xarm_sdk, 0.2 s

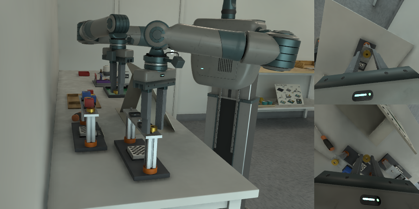R 487 -258 178, -1 0 -100, 6 100 0, 29. L 709 80 154, 0 0 -100, 100 -8 0, 47. Base. Camera 1401 563 427, -80 -55 -24, -57 82 5
right.set_servo_cartesian([486.6, -258.5, 177.6, -179.9, -0.6, 176.5])
right.set_gripper_position(189)
left.set_servo_cartesian([708.6, 79.7, 153.8, -180.0, -0.1, 85.2])
left.set_gripper_position(313)
base.move(0.0, 0.0, 0.0)

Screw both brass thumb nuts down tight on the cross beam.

right.set_servo_cartesian([522.2, -192.2, 189.4, -180.3, -0.3, 181.0])
right.set_gripper_position(124)
left.set_servo_cartesian([708.1, 79.4, 154.0, -180.0, -0.1, 85.2])
base.move(0.2, 0.1, 0.0)
